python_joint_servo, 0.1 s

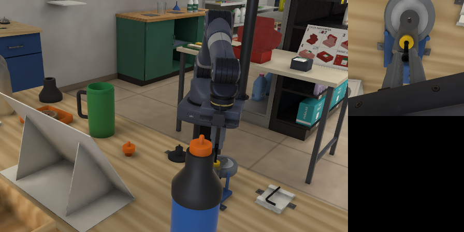R joints -14 57 40 0 83 -167, 659 155 963, 0 0 -100, -3 100 0, 12. Torso joints 478. Base. Camera 1564 264 1438, -88 -24 -40, -28 96 5
arm.servo_j([-0.253, 0.990, 0.705, -0.001, 1.449, -2.914])
arm.gripper.move(0.012)
torso.move(0.478)
base.move(0.000, 0.000, 0.000)

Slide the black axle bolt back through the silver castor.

arm.servo_j([-0.256, 0.976, 0.725, -0.001, 1.440, -2.871])
arm.gripper.move(0.000)
